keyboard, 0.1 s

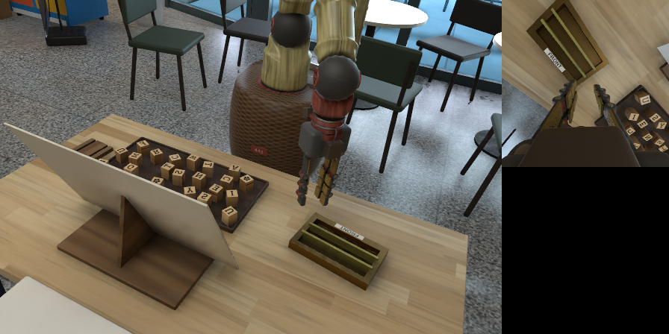R 180 567 689, 0 100 -1, -94 0 -34, 37. Base. Camera 668, 4 59 81, 100 -7 0

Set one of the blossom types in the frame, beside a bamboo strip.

> a22 r3 w19 e11
